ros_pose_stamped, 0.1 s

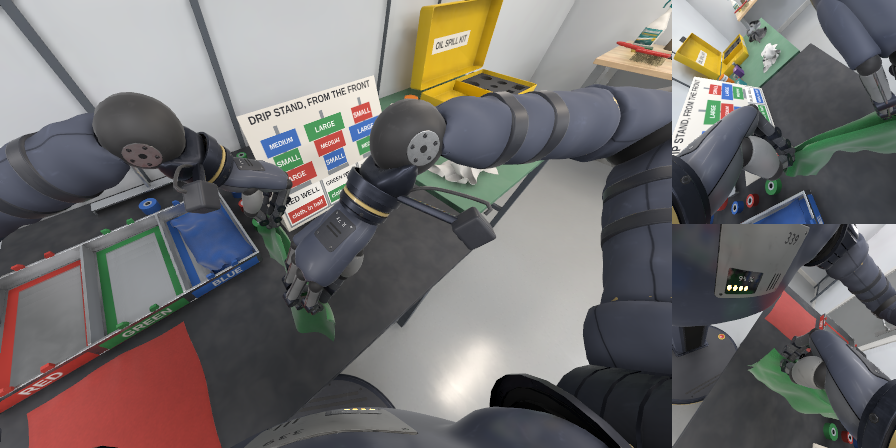R 267 -24 187, 1 1 -100, -48 88 0, 1, tips 17 62 118, 21 74 125, 4 81 125, -13 76 122, -27 78 109. L 416 57 187, 0 0 -100, -47 88 0, 0, tips 15 -33 123, 21 -41 122, 4 -44 124, -13 -47 122, -28 -49 109. Base. Head -8 50. Camera 126 -11 506, 64 -9 -77, -14 -99 0
right_pose: {position: {x: 0.2668, y: -0.0241, z: 0.1872}, orientation: {x: -0.247, y: 0.969, z: 0.002, w: 0.005}}
right_gripper: {position: 0.0006}
right_thumb: {thumb_x: 0.0166, thumb_y: 0.0619, thumb_z: 0.1180}
right_index: {index_x: 0.0206, index_y: 0.0737, index_z: 0.1251}
right_middle: {middle_x: 0.0037, middle_y: 0.0813, middle_z: 0.1250}
right_ring: {ring_x: -0.0129, ring_y: 0.0756, ring_z: 0.1219}
right_little: {little_x: -0.0275, little_y: 0.0781, little_z: 0.1095}
left_pose: {position: {x: 0.4165, y: 0.0570, z: 0.1874}, orientation: {x: -0.245, y: 0.970, z: 0.000, w: 0.002}}
left_gripper: {position: 0.0000}
left_thumb: {thumb_x: 0.0150, thumb_y: -0.0328, thumb_z: 0.1228}
left_index: {index_x: 0.0205, index_y: -0.0406, index_z: 0.1219}
left_middle: {middle_x: 0.0040, middle_y: -0.0436, middle_z: 0.1238}
left_ring: {ring_x: -0.0127, ring_y: -0.0466, ring_z: 0.1220}
left_little: {little_x: -0.0281, little_y: -0.0486, little_z: 0.1087}
base: {forward: 0.0000, left: 0.0000, turn_left: 0.000}
head: {pan: -0.138, tilt: 0.873}

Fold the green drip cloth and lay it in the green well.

right_pose: {position: {x: 0.2667, y: -0.0240, z: 0.1871}, orientation: {x: -0.248, y: 0.969, z: 0.002, w: 0.004}}
right_gripper: {position: 0.0000}
right_thumb: {thumb_x: 0.0169, thumb_y: 0.0653, thumb_z: 0.1163}
right_index: {index_x: 0.0207, index_y: 0.0650, index_z: 0.1235}
right_middle: {middle_x: 0.0041, middle_y: 0.0810, middle_z: 0.1248}
right_ring: {ring_x: -0.0122, ring_y: 0.0769, ring_z: 0.1212}
right_little: {little_x: -0.0274, little_y: 0.0788, little_z: 0.1095}
left_pose: {position: {x: 0.4166, y: 0.0572, z: 0.1873}, orientation: {x: -0.245, y: 0.970, z: 0.000, w: 0.002}}
left_thumb: {thumb_x: 0.0171, thumb_y: -0.0469, thumb_z: 0.1182}
left_index: {index_x: 0.0196, index_y: -0.0351, index_z: 0.1195}
left_middle: {middle_x: 0.0048, middle_y: -0.0402, middle_z: 0.1220}
left_ring: {ring_x: -0.0127, ring_y: -0.0465, ring_z: 0.1220}
left_little: {little_x: -0.0280, little_y: -0.0485, little_z: 0.1088}
base: {forward: 0.0034, left: 0.0000, turn_left: 0.023}
